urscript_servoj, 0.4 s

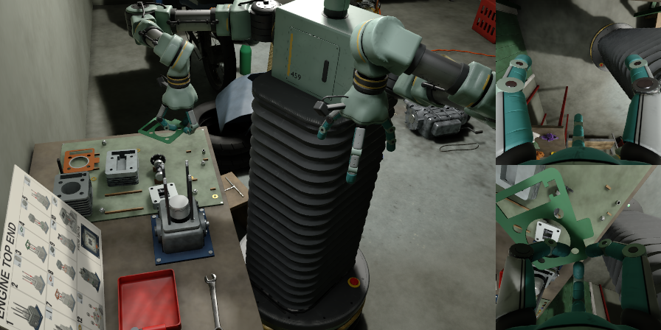R joints 84 54 -82 133 -130 117 73, 365 -230 181, 0 -1 -100, -83 55 0, 26, tips 0 -22 132, 18 10 132, -17 10 132. L joints 125 63 -91 123 -109 135 -76, 339 301 387, 0 0 -100, 0 -100 0, 142, tips 0 82 147, 71 -41 147, -71 -41 147. Torso joints 381. Base. Camera 1050 670 971, -57 -53 -63, -70 71 3
servoj([1.4621, 0.9425, -1.4338, 2.3205, -2.2663, 2.0346, 1.2788]) # right
rq_move(209) # right
set_thumb([0.000, -0.022, 0.132]) # right
set_index([0.018, 0.010, 0.132]) # right
set_middle([-0.017, 0.010, 0.132]) # right
servoj([2.1890, 1.0937, -1.5810, 2.1437, -1.9052, 2.3550, -1.3185]) # left
rq_move(0) # left
set_thumb([0.000, 0.082, 0.147]) # left
set_index([0.071, -0.041, 0.147]) # left
set_middle([-0.071, -0.041, 0.147]) # left
set_torso([0.381])
set_base([0.000, 0.000, 0.0000])

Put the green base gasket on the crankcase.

servoj([1.5451, 0.6209, -1.3610, 2.0388, -2.2678, 2.1879, 1.6154]) # right
rq_move(235) # right
set_thumb([0.000, -0.017, 0.129]) # right
set_index([0.011, 0.006, 0.128]) # right
set_middle([-0.012, 0.005, 0.128]) # right
servoj([2.1884, 1.0954, -1.5799, 2.1457, -1.9043, 2.3542, -1.3176]) # left
set_base([0.000, 0.000, 0.0001])
